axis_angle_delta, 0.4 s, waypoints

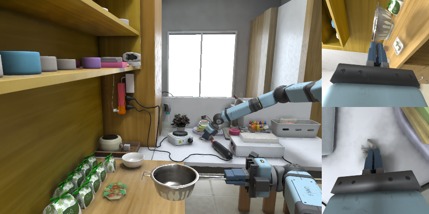R 557 -838 18, 47 -28 -84, -51 -86 0, 2. L 510 83 215, 100 9 -3, -3 0 -100, 4. Camera 596 695 535, 17 -96 -20, -98 -18 0

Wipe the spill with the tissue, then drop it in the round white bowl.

right position: 4.1 0.3 -0.2; rotation: 0.32 0.87 -0.38 0.4; gripper: 0.0
left position: 0.0 -0.1 0.0; rotation: 0.24 -0.94 -0.24 0.2; gripper: 0.0
